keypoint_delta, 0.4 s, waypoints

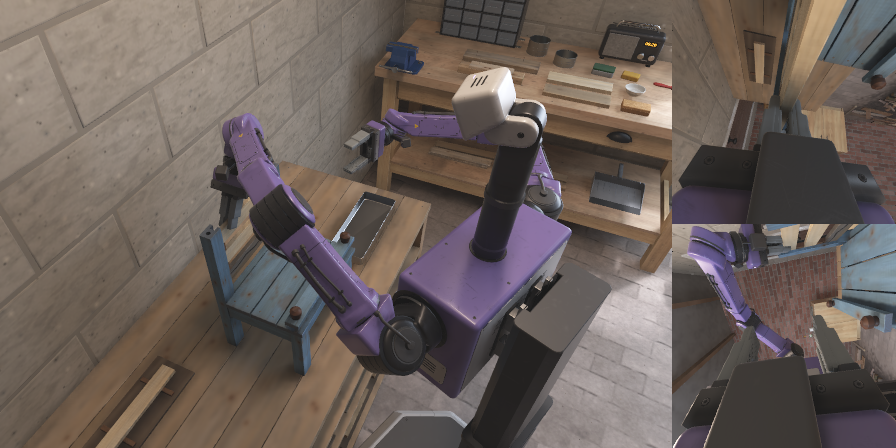R 38 786 1076, -64 0 -77, 0 100 0, 66. L -250 804 848, -22 87 -45, 91 1 -42, 11. Base. Camera 1196, 0 69 72, 100 0 0

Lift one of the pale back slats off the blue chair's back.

R500500499498500502498500502 L499483501491500504511500494 B500500501
